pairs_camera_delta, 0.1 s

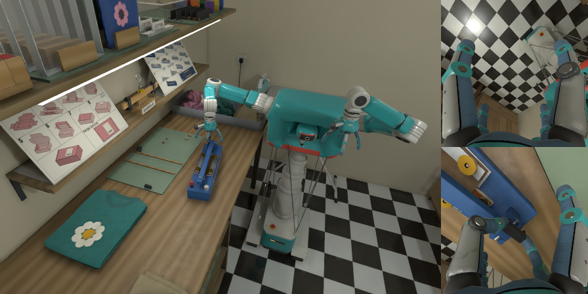R -65 -48 1479, -5 79 60, 17 -59 79, 27, tips 0 -19 121, 75 0 122, 0 21 122, -75 0 122. L 514 -15 1100, -4 82 58, -95 -21 24, 126, tips 0 73 123, 73 0 123, 0 -73 123, -73 0 123. Base. Camera 1773, 4 -81 -58

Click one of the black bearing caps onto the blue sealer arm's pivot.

R: position x=+0 y=+4 z=+2 rotation rx=+0.2 ry=+0.0 rz=+0.1 grip=-15 thumb thumb_x=+0 thumb_y=+34 thumb_z=-28 index index_x=+0 index_y=+0 index_z=+0 middle middle_x=+0 middle_y=-47 middle_z=-48 ring ring_x=+0 ring_y=+0 ring_z=+0 | L: position x=+0 y=+0 z=+0 rotation rx=-0.1 ry=+0.0 rz=+0.0 | base forward=+0 left=+0 turn_left=+0.0
